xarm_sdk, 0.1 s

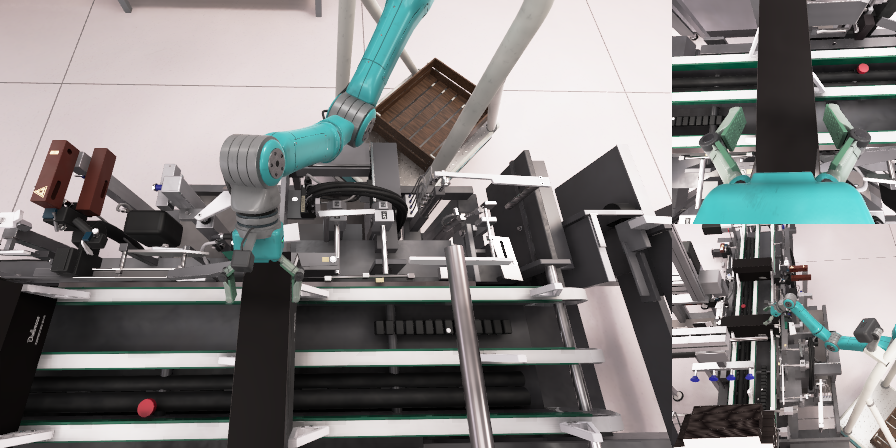R 1087 285 1088, 52 52 -67, 71 -71 0, 96. Camera 1071 418 1650, -28 -24 -93, -70 71 3
arm.set_servo_cartesian([1086.9, 285.2, 1087.6, 179.9, -47.7, 45.2])
arm.set_gripper_position(850)

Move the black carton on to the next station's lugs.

arm.set_servo_cartesian([1064.5, 277.1, 1124.1, 180.1, -47.7, 45.2])
